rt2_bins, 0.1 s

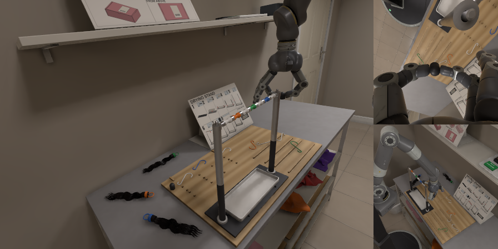R 380 -270 325, 1 -1 -100, 98 17 1, 17, tips 0 -23 157, 30 94 177, 0 17 160, -30 94 176. Base. Camera 314 541 588, 49 -76 -42, -86 -49 -12

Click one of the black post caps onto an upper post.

0 129 142 144 129 128 105 251 128 128 128 128 128 128 128 128 128 128 128 128 128 128 128
